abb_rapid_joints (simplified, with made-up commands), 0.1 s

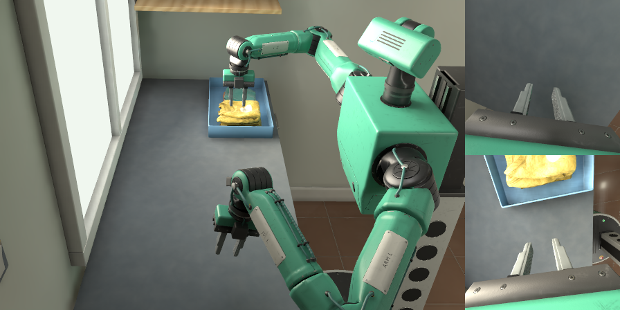R joints 114 83 -105 119 -83 96 -54, 445 -444 976, 0 0 -100, -100 1 0, 35. L joints 63 57 -54 128 73 -103 -23, 498 267 938, 24 1 -97, -97 -9 -24, 35. Torso joints 558. Base. Camera 542 1113 1782, -5 -83 -55, -100 3 3
T_ROB_R: MoveAbsJ [114.2,83.1,-104.9,119.2,-83.0,96.4,-53.5], v10, fine, tool0;
T_ROB_R: g_MoveTo 35.0;
T_ROB_L: MoveAbsJ [63.4,57.2,-54.4,127.6,73.2,-102.6,-23.1], v10, fine, tool0;
T_ROB_L: g_MoveTo 35.0;
Set_torso [558.3];
Set_base [0.0,0.0,0.0];

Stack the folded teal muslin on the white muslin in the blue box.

T_ROB_R: MoveAbsJ [113.1,78.6,-103.4,121.7,-81.1,95.4,-47.2], v300, fine, tool0;
T_ROB_L: MoveAbsJ [63.4,57.2,-54.4,127.6,73.3,-102.6,-23.1], v10, fine, tool0;
